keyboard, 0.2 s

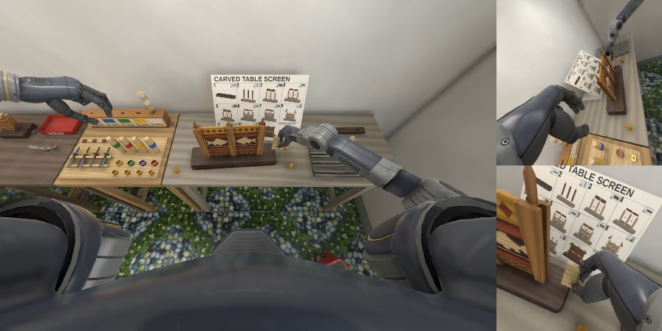R 142 607 429, -34 94 -2, -6 0 100, 3, tips 15 38 124, 24 55 125, 6 56 125, -10 43 56, -22 42 51. L -422 350 345, 17 98 12, -81 21 -55, 30, tips 15 -25 124, 24 -69 125, 6 -70 126, -10 -40 66, -22 -39 60. Base. Head 0 62. Camera 707, 0 88 47, 100 0 0

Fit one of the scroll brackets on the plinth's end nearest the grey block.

R> a21 f10 s1 x3
